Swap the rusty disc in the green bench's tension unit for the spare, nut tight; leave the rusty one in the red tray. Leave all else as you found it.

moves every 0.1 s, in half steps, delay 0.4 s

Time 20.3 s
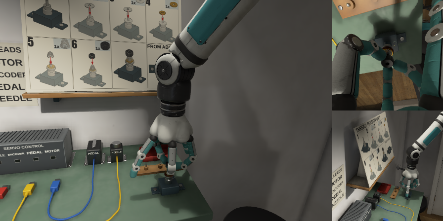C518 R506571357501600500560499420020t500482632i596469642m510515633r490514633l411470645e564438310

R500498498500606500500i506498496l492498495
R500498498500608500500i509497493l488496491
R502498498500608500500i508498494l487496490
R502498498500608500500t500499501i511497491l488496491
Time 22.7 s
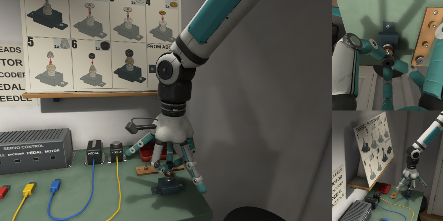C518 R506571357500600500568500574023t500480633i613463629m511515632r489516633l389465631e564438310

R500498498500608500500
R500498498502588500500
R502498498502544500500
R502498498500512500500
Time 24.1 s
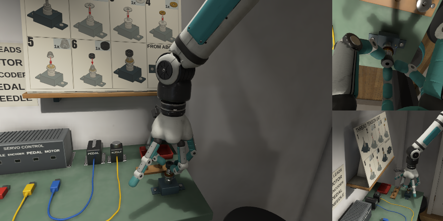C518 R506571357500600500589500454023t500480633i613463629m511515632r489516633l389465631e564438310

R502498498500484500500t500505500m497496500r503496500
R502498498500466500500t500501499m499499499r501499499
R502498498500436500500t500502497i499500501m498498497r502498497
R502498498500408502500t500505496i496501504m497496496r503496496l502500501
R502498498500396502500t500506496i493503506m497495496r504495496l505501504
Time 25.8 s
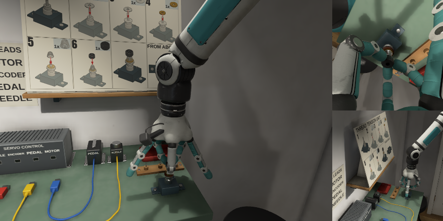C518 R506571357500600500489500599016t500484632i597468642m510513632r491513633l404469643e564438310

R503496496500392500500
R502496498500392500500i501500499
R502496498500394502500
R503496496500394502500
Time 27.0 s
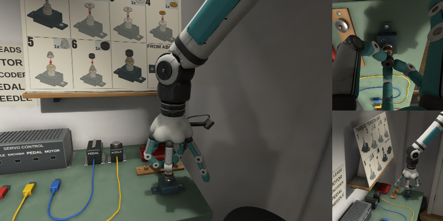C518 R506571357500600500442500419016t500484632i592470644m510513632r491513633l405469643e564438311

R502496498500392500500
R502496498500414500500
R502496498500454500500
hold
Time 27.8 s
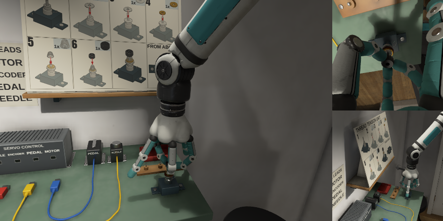C518 R506571357501600500563499423016t500484632i591470645m510513632r491513633l405469643e564438310

Rt500501500m500499500r500499500l499500500
R502498498500502502500t500499500m500501500r500501500
R502498498500506500500m501501500r500501500
R502498498500516500500t500499499r500501499
R502498498500532500500t500499499m501501499r499501499l501500500
R502498498500562500500t500498499i504499498m501502499r498502499l497499498
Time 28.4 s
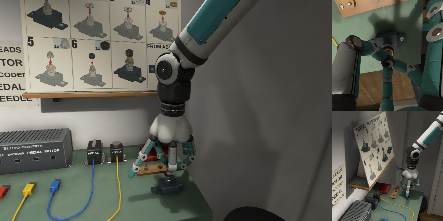C518 R506571357501600500563500422017t500483633i591470645m510514633r490513633l405469643e564438310

R502498498500592500500t500498500l498499499
R500498498500604500500t500499500i507498496r499501500l494498496
R502498498500606500500i511496493l491497493
R502498498500608498500i514495490l494498495
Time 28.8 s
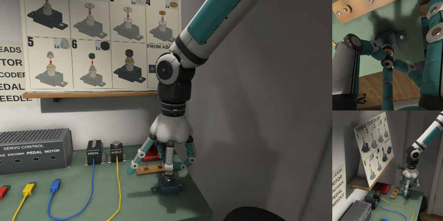C518 R506571357500600500547500412021t500481632i591470645m511515632r489515633l405469643e564438310

R502498498500608498500t500500501l488496491
R500498498502608500500i508498493
R500498498502608500500i506499495l492498493
R502498498500608500500
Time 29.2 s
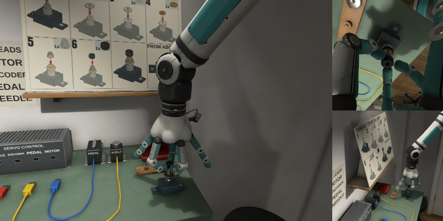C518 R506571357500600499473499404024t500480632i601467639m511516632r488516632l400467640e564438311

R502498498500606500500l496499496
R502498498500606500500i501499499l493498493
R500496498500608500500
R500498498500608500500m500500501
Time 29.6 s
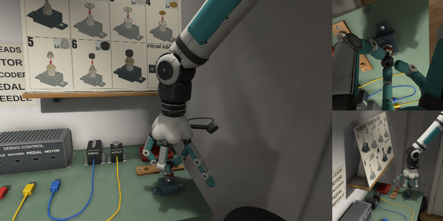C518 R506571357500600500412500453024t500480633i611464631m512516632r488516632l392465634e564438310

R502498498500608500500l496498496
R502498498500606500500
R502498498500606500500l496499496
R500498498500608500500
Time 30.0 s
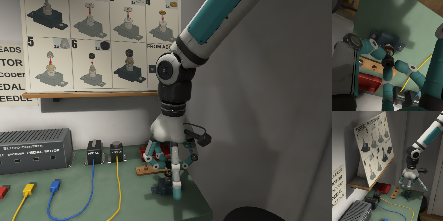C518 R506571357500600500405500531024t500480633i613463629m512516632r488516632l391465632e564438310

R502498498500608500500
R502498498500608500500l498499498
R502498498500608500500
R502498498500606500500l497499497
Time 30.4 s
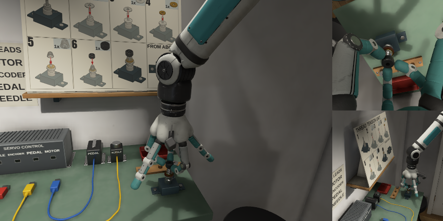C518 R506571357500600500455500590024t500480633i613463629m512517633r488516632l389464631e564438310

R502498498500606500500
R502498498500608500500
R502498498502608500500
R502498498502606498500
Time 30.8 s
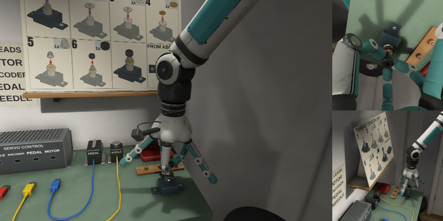C518 R506571357500600500534500594024t500480633i613463629m512517633r488516632l389464631e564438310

R500496498500606500500
R500496498500608500500
R502498498500608500500
R502498498500586500500
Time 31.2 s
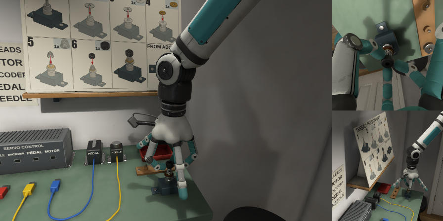C518 R506571357500600500591500542024t500480633i613463629m512517633r488516632l389464631e564438310

R502498498500546500500
hold
hold
Rt500502500m499498500r501499501l498499498
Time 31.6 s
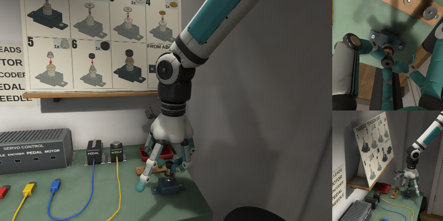C518 R506571357500600500594500465024t500480633i613463629m512517633r488516632l389464631e564438310

R500498498500494500500t500505500m497495500r503497501
R500498498500482500500t500505500r503496500
R502498498500466500500t500505499m497495499r503495499
R502498498500436500500t500502498m499498498r501498498
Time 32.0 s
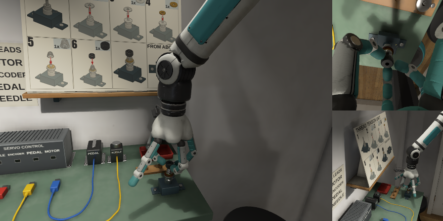C518 R506571357500600500589500454024t500480633i613463629m512516633r488516632l389464631e564438310

R502500498500410500500t500504497i498501502m498497497r502497497l502500501
R502500498500396500500t500506494i494502505m497495495r504496495l505502504
R503498496500392502500i493503506l507503506
R503498496500392502500i494502505l506502505
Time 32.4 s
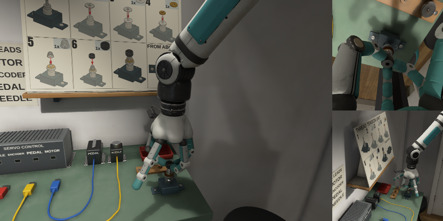C518 R506571357500600500596500472017t500484634i613463629m510513634r490513634l387463630e564438310

R502496498500394500500t500506496i494502505r503496497l503501503
R502496498500392500500i494502505m496496497l502500501
R502496498500392502500i494502504
R502496498500392502500i494502504l503501502
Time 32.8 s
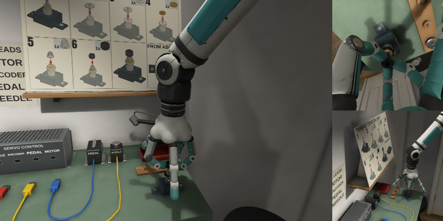C518 R506571357500600500588500547016t500484632i607465634m510513632r491513632l397467637e564438310

R502496498500394500500l504502503
R502498498500394500500i495502503l504502503
R502498498500392500500
R502496498500392500500l500499500
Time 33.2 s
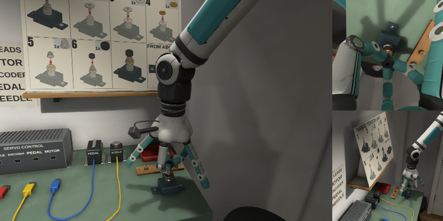C518 R506571357500600500528500596016t500484632i600468640m510513633r491513632l400467640e564438310

R502496498500392500500i497501501l499499499
R502498498500392502500
R502498498500392502500i497501501l498500499
R502496498500394500500i497501501m497495496l496499497
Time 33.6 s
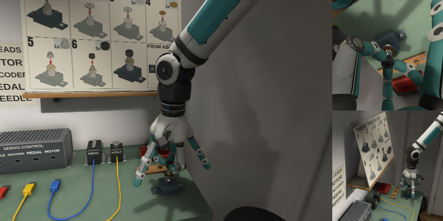C518 R506571357500600500450500587016t500484632i595470643m510513633r491514632l404469642e564438310

R502496498500394500500
R502498498500392500500
R502496498500392500500
R500496498500392500500
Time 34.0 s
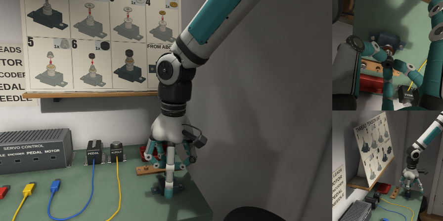C518 R506571357500600500403500525016t500484632i591471644m509513633r490514632l404469643e564438310

R500498498500392500500
R502496498500392502500
R502496498500394502500
R500498498500394500500
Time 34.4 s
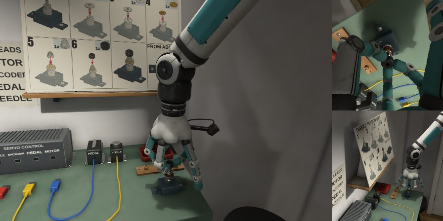C518 R506571357500600500415500448016t500484632i589471645m509513632r490514632l405469643e564438310

R500498498502392500500
R502496498500392502500
R502496498500392500500
R502498498500412500500
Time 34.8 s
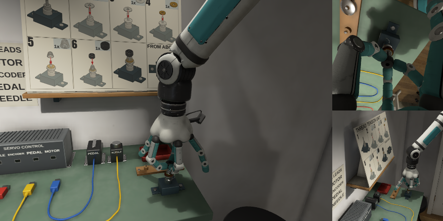C518 R506571357500600499478499403016t500484632i589471645m510513632r490514632l405469643e564438311

R500496498500454500500
hold
hold
hold
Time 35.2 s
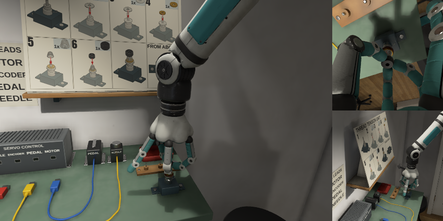C518 R506571357500600500554500416016t500484632i589471645m510513632r491514632l405469643e564438310

hold
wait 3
Rt500503498m498497498r501497498l497499498
Rt500501500m500499500r500499500l499500500
R500496498500502500500t500499500m500501500r500501500
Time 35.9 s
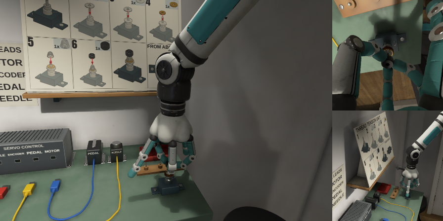C518 R506571357500600500563499422016t500484632i589471645m510513633r491514632l405469643e564438310

R500496498500506500500m500501500r500501500
R502498498500516500500t500499499m500501499r499501499
R502498498500532500500t500499499m500501499l501500500
R503498496502562500500t500498500i504499498m501502499r498501500l497499498
R503498496502590500500t500498500r499501500l498499499
R502498498500604500500i506498497m501501500l495498497
